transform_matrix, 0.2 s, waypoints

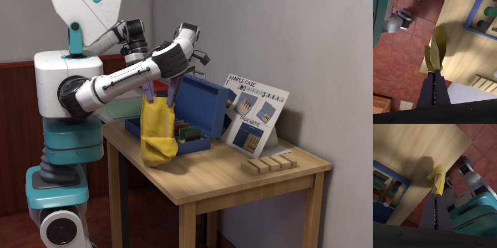R 384 -61 289, -17 24 -96, -79 -61 -1, 3. L 329 16 288, 14 -31 -94, 79 61 -8, 3. Base. Camera -71 -1671 744, 29 91 -31, 95 -30 0
right matrix: 0.588 -0.791 -0.171 0.384 -0.754 -0.612 0.239 -0.061 -0.293 -0.012 -0.956 0.289; gripper: 0.003
left matrix: -0.600 0.787 0.144 0.329 0.726 0.612 -0.314 0.016 -0.335 -0.084 -0.938 0.288; gripper: 0.003
base: 0.000 0.000 0.000

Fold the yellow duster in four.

right matrix: 0.460 -0.877 -0.139 0.356 -0.836 -0.481 0.266 -0.079 -0.300 -0.006 -0.954 0.324; gripper: 0.004
left matrix: -0.486 0.872 0.049 0.311 0.818 0.474 -0.326 0.007 -0.308 -0.118 -0.944 0.322
